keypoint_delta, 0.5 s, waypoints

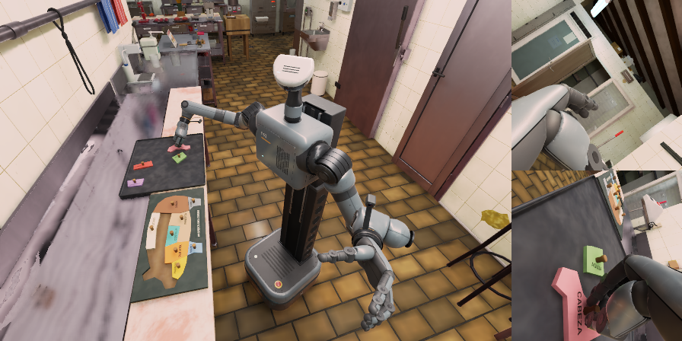R -483 840 1206, -49 87 -9, 8 -6 -99, 7, tips 16 34 123, 24 57 125, 6 59 124, -13 40 65. L 160 438 189, -88 -17 -44, -46 12 88, 96, tips 17 13 122, 29 -106 123, 6 -107 125, -18 -107 121. Base. Camera 874, -1 66 75, 100 1 0

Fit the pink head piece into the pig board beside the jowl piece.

R500472499501500493500501507t502511497i499492498m500496498r500500494 L500500500
